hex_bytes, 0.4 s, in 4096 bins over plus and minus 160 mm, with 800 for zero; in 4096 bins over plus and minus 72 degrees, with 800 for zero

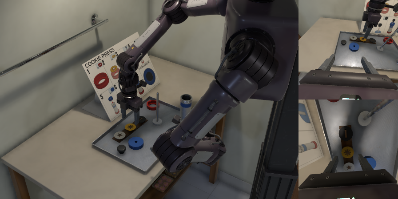R -87 1012 1285, 0 100 0, 79 0 -62, 64. L 42 961 1068, -68 56 47, 57 0 82, 84. Base. Camera 1082, 0 58 82, 100 0 0

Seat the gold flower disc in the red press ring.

80B7FF8008008008006AC5F78168FB9598477163C8800800800
